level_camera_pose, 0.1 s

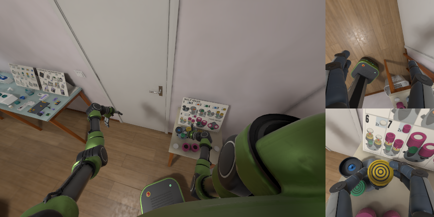R 246 918 470, 1 70 72, 99 -12 11, 49, tips 0 -34 145, 12 29 146, -12 35 147. L -419 802 507, -1 100 4, 63 -3 78, 126, tips 0 75 145, 12 -74 147, -12 -74 147. Base. Camera 1833, 0 79 62, 100 0 0
R562729368501570572599488511049t500500500i500500500m500500500 L395700377499600504563497578126t500500500i500500500m500500500 B500500500

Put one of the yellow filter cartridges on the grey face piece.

R561733367502569572598486511035t500507499i500498500m500492499
